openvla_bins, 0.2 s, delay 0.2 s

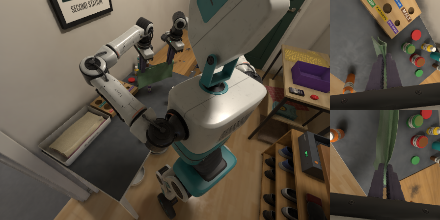R 26 -307 940, -17 48 86, -52 -79 34, 7. L -132 -235 866, -17 48 86, -51 -79 34, 7. Base. Camera 728, 5 -66 -75

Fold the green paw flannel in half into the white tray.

128 128 128 128 128 128 13 128 128 128 128 128 129 11 128 128 128
